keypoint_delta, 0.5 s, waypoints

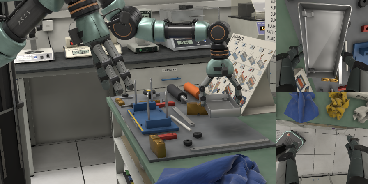R -61 196 915, 30 95 -7, 31 -17 -94, 126, tips 0 -75 146, 12 74 147, -12 74 147. L 257 402 1505, 0 100 0, -100 0 1, 94, tips 0 57 146, 12 -54 147, -12 -54 147. Base. Camera 1332, -1 23 97, 100 5 0

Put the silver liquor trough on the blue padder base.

R499500500500499501500499501t500500500i500500500m500500500 L491488511521501538476501462t500481501i500515500m500515500 B500500500
